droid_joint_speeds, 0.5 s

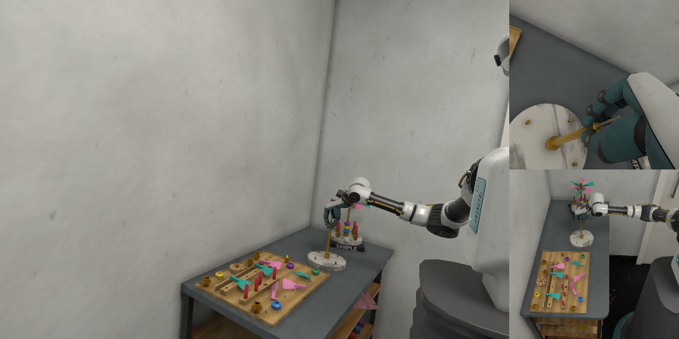R joints 9 56 93 39 -68 30, 472 -561 172, 0 1 -100, 90 -43 0, 2, tips 15 39 123, 23 55 124, 6 58 125, -10 43 56, -22 42 51. Torso joints 456. Base. Camera 205 742 545, 46 -88 -12, -88 -47 9

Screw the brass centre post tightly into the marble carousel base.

[0.64, -0.73, -0.49, -1.41, -0.94, 1.20, 1.00, 0.000, 0.000, 0.000, 0.000, 0.000, 0.000, 0.000, 0.000, 0.000, 0.000, 0.000, 0.000, 0.000, 0.000, 0.000, 0.000, 0.000, 0.000, 0.000]
